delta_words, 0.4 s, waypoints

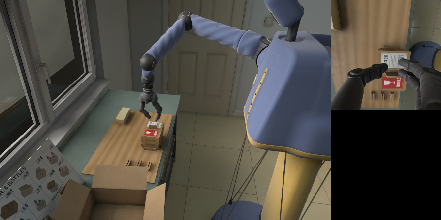R -90 892 1393, 2 100 0, 98 -2 -19, 27, tips 0 -6 173, 15 44 178, -15 44 178. Base. Camera 1060, 0 52 86, 100 -1 0

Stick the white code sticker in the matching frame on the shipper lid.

R right 7 up 10 near 8 ccw 2 tipleft 2 open 24t500465503i500497500m500496500 B500500500
